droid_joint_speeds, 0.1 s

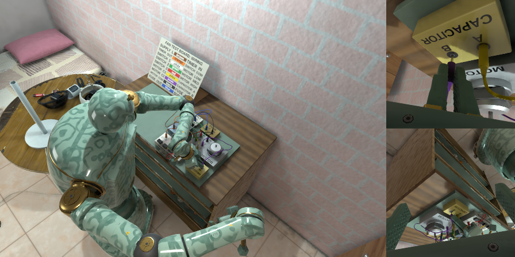R joints 119 28 -100 57 -93 118 54, 595 -181 1061, -18 34 -92, -89 -46 1, 110. L joints 80 35 -84 130 86 -132 148, 475 138 888, 56 14 -82, -23 97 1, 9. Torso joints 254. Base. Camera 455 -513 1948, -4 64 -77, 99 15 7

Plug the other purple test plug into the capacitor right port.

[0.00, 0.00, 0.00, 0.00, 0.00, 0.00, 0.00, 0.00, -0.06, 0.00, -0.01, -0.03, -0.11, 0.05, -0.05, 1.00, 0.000, 0.000, 0.000, 0.00]
